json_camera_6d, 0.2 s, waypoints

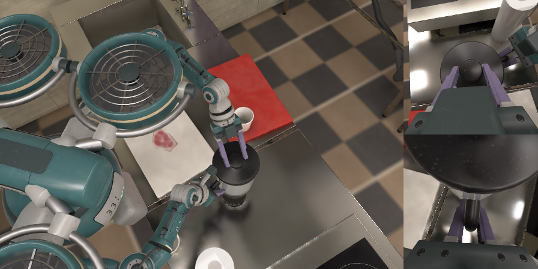R 56 178 1077, 46 6 89, 67 63 -39, 18. L 103 74 993, 29 83 48, -91 39 -13, 50. Camera 1204, -8 -45 -89
{"right": {"position": [0.056, 0.178, 1.077], "rotation": [0.584, -0.772, -0.252, 0.670, 0.633, -0.388], "gripper": 0.018}, "left": {"position": [0.103, 0.074, 0.993], "rotation": [0.291, 0.399, -0.870, -0.913, 0.387, -0.128], "gripper": 0.050}}

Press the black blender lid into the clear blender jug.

{"right": {"position": [0.058, 0.173, 1.072], "rotation": [0.564, -0.775, -0.285, 0.670, 0.632, -0.390], "gripper": 0.000}, "left": {"position": [0.103, 0.071, 0.988], "rotation": [0.290, 0.400, -0.870, -0.913, 0.387, -0.126], "gripper": 0.068}}
